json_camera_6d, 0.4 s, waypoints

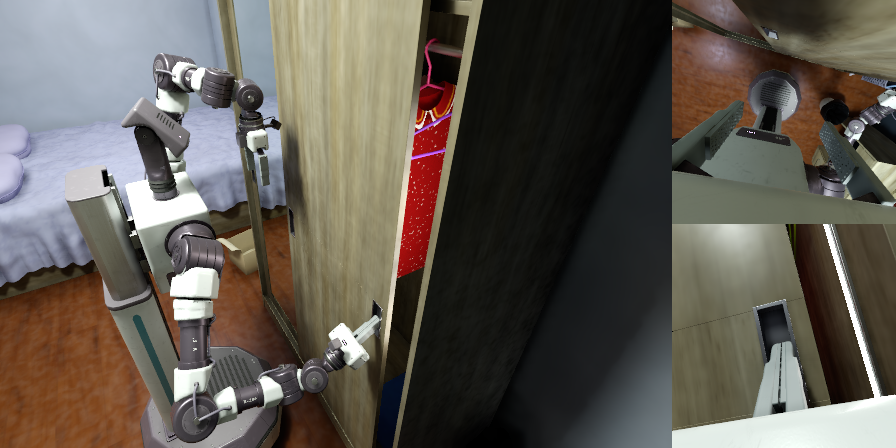R 118 243 980, 76 -65 6, 48 50 -72, 0. L -229 -149 1105, 0 83 56, 51 49 -71, 104. Camera 1661, 0 -82 -57
{"right": {"position": [0.118, 0.243, 0.980], "rotation": [-0.439, -0.577, -0.689, 0.479, 0.498, -0.723], "gripper": 0.000}, "left": {"position": [-0.229, -0.149, 1.105], "rotation": [0.862, -0.285, 0.419, 0.507, 0.486, -0.712], "gripper": 0.104}}

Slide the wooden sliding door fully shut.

{"right": {"position": [0.157, 0.283, 0.923], "rotation": [-0.444, -0.588, -0.676, 0.442, 0.512, -0.737], "gripper": 0.000}, "left": {"position": [-0.228, -0.148, 1.103], "rotation": [0.863, -0.284, 0.419, 0.506, 0.488, -0.711], "gripper": 0.104}}
